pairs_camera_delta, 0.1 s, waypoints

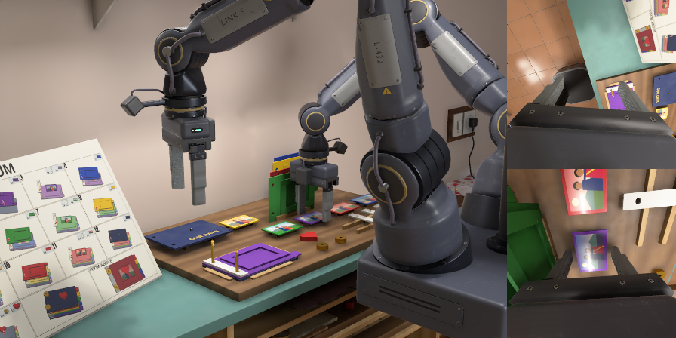R 141 103 1586, 2 97 24, 69 16 -70, 68. L -106 33 1097, 2 97 24, -40 -21 89, 96. Base. Camera 519, -2 -97 -24

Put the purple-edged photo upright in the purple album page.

R: position x=-1 y=+0 z=+0 rotation rx=-0.3 ry=+0.2 rz=+0.1 grip=-52 | L: position x=-1 y=+0 z=+0 rotation rx=+0.2 ry=-0.6 rz=-0.1 | base forward=+0 left=+0 turn_left=+0.0
